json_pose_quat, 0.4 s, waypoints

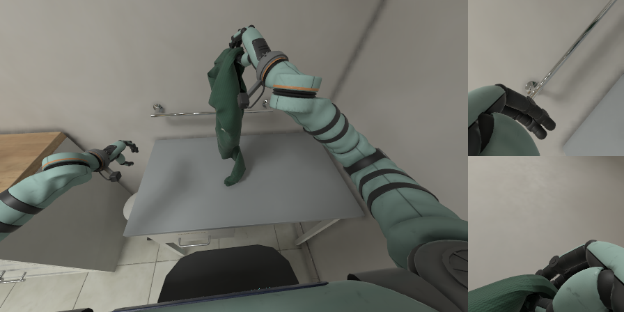R 520 -57 749, 84 32 -44, 42 14 90, 2, tips 17 34 103, 22 48 105, 4 48 105. L 479 321 444, 34 -6 -94, -92 16 -35, 35, tips 13 -16 104, 18 -63 106, 3 -63 105. Base. Head -6 49. Camera 84 -7 881, 64 -7 -77, -10 -99 0
{"right": {"position": [0.520, -0.057, 0.749], "rotation": [0.296, 0.486, 0.695, 0.439], "gripper": 0.002, "thumb": [0.017, 0.034, 0.103], "index": [0.022, 0.048, 0.105], "middle": [0.004, 0.048, 0.105]}, "left": {"position": [0.479, 0.321, 0.444], "rotation": [0.112, -0.632, 0.754, -0.135], "gripper": 0.035, "thumb": [0.013, -0.016, 0.104], "index": [0.018, -0.063, 0.106], "middle": [0.003, -0.063, 0.105]}, "base": [0.000, 0.000, 0.000], "head": [-0.100, 0.849]}

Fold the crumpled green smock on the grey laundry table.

{"right": {"position": [0.521, -0.049, 0.791], "rotation": [0.308, 0.440, 0.691, 0.484], "gripper": 0.000, "thumb": [0.016, 0.055, 0.092], "index": [0.017, 0.032, 0.097], "middle": [0.004, 0.039, 0.100]}, "left": {"position": [0.478, 0.321, 0.444]}, "head": [-0.098, 0.849]}
